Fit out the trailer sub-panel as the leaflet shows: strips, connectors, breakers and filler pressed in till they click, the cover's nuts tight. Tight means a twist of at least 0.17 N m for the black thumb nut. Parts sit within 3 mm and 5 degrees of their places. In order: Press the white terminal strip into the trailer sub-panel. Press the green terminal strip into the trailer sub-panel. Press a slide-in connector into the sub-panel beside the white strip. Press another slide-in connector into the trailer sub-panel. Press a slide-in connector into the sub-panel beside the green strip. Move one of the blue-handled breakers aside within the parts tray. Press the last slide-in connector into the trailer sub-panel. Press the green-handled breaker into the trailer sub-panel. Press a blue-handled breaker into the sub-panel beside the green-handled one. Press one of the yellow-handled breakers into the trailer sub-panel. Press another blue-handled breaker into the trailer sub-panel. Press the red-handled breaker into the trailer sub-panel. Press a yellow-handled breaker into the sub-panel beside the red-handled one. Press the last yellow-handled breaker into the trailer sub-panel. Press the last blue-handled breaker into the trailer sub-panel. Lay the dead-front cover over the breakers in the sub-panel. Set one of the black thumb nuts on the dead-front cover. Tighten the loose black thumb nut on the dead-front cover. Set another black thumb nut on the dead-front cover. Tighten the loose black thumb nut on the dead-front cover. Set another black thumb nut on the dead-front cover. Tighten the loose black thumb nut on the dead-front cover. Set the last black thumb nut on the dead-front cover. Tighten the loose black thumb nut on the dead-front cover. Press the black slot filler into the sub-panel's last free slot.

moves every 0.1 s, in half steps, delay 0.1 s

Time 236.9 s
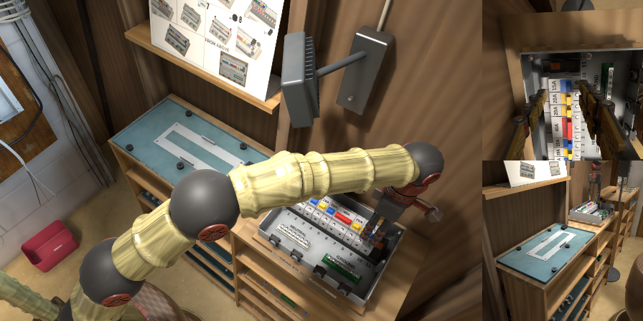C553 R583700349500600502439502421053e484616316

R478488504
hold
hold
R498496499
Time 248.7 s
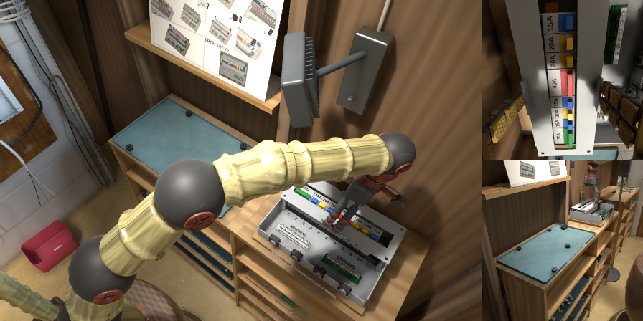C553 R566704363487599510439500421116e478614319

R496502498
R496504498
R496506498
R498508499
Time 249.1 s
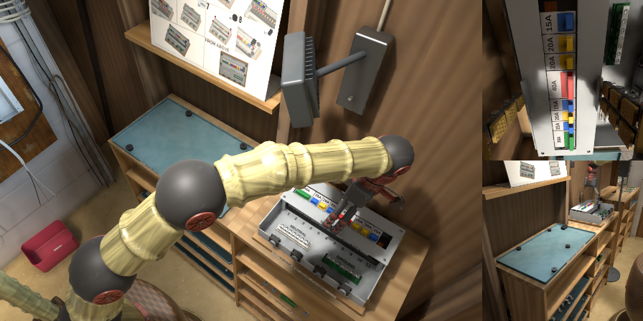C553 R566706363487599510438500421116e479614319

R497510501
R497510501
R496504498
hold
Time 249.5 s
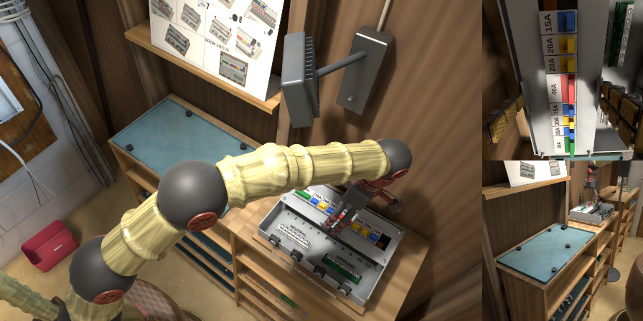C553 R566708364487599510438500421116e479615320

hold
R496502498500500500510
hold
hold
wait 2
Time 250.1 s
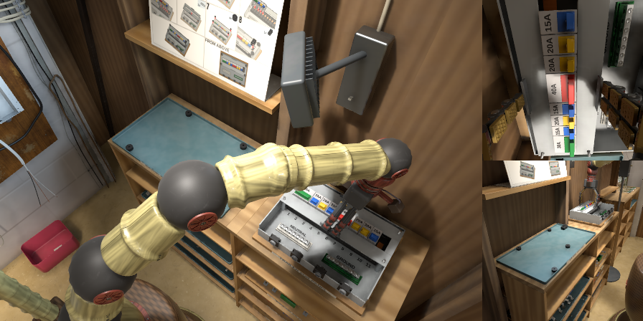C553 R566708363487599510438500421117e479615320

hold
R497492501
R498480499
R496466498501498498500
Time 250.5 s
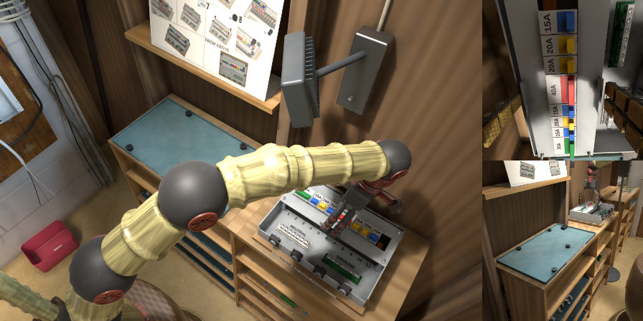C553 R566708363487599510438500421126e479615320

R481458502507492495500
R460460509512486490500
R443472516514480485500
R433484522515478483500
